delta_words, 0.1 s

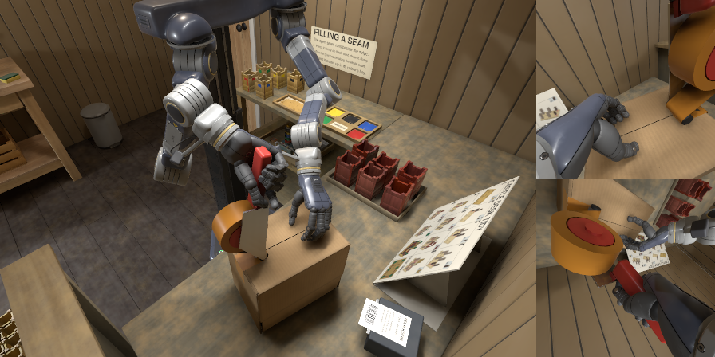R -2 390 370, 47 19 -86, 57 67 47, 0, tips 50 73 96, 24 54 124, 5 30 80, -8 27 77, -19 29 75. L 58 609 476, -33 90 -30, -48 11 87, 48, tips 15 -15 125, 21 -78 125, 3 -78 125, -13 -80 122, -27 -81 109. Base. Camera 862, -2 67 74, 100 3 0

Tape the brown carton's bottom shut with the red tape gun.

R right 19 down 5 away 8 tipleft 1t497517482i500498499m500499496r499499496l501499494 L right 2 up 1 away 2 tipaway 1 close 2t497498500i500500500m500500500r499505499l500500500 B500500500
